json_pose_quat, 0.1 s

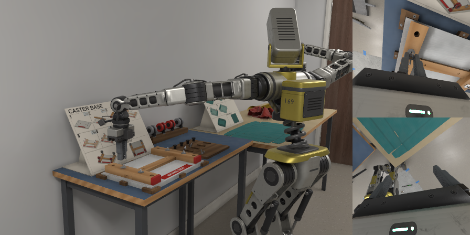R 292 -408 319, 0 0 -100, 0 -100 0, 110. L 214 722 93, 0 0 -100, 44 -90 0, 13. Base. Camera -991 1247 506, 82 -53 -19, -54 -84 0
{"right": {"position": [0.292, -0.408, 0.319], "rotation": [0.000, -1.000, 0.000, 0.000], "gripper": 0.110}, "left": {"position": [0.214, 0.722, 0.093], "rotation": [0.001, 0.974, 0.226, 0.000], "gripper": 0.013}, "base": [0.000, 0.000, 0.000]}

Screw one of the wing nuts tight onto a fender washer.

{"left": {"position": [0.215, 0.722, 0.093], "rotation": [-0.001, 0.974, 0.225, 0.000], "gripper": 0.000}}
